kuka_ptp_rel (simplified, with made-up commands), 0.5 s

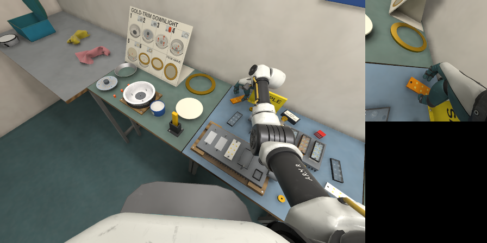R joints 50 9 47 26 -64 -35, 672 -274 40, 0 0 -100, 91 42 0, 44, tips 15 17 124, 24 76 126, 6 76 125, -10 40 66, -21 39 60. Torso joints 376. Base. Camera 75 1 646, 55 4 -83, 7 -100 0

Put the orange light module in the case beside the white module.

PTP_REL {A1 0.58, A2 -0.31, A3 -3.25, A4 0.09, A5 2.27, A6 -1.72}
GRIP(44.0)
